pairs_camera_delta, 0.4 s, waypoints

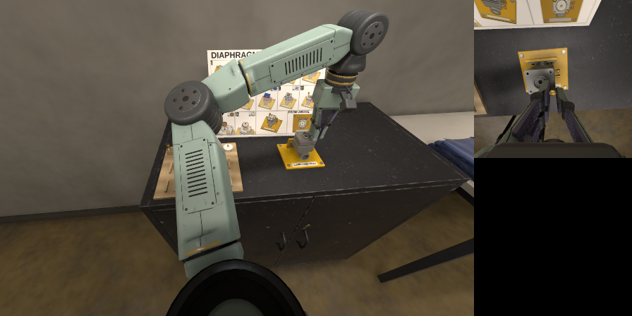R 241 -75 515, 0 71 71, 100 -1 1, 10. Camera 423, 0 -71 -71

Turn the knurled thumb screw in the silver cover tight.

rotation rx=+0.0 ry=+34.9 rz=+34.9 grip=-10
